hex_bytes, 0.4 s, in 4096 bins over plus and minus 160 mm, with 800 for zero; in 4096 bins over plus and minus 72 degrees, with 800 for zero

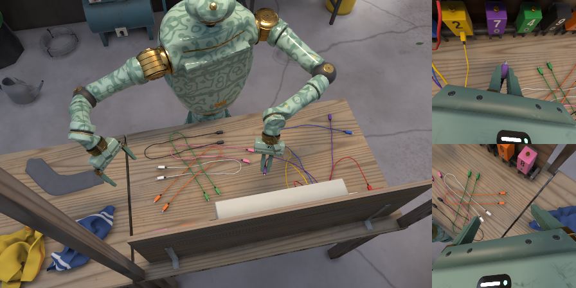R -350 1056 490, 45 86 -25, -48 0 -88, 110. L 183 1151 538, -9 82 -57, -99 -1 14, 13. Base. Camera 1320, -1 87 49, 100 1 0

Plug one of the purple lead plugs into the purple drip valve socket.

8008008008008008000008FF7BFC608E87FD6B4FFF800800800
